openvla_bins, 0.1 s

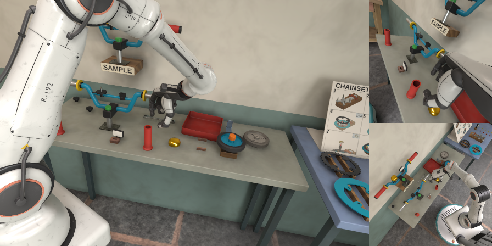R -115 -11 895, -35 81 47, -47 -59 66, 36, tips 21 27 164, 22 106 166, 9 62 105, -14 58 94, -30 55 84. Base. Camera 1377, 10 -85 -52

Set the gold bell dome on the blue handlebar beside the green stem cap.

138 135 133 121 134 139 67 128 128 128 128 128 128 128 128 128 128 128 128 128 128 128 128 128 128
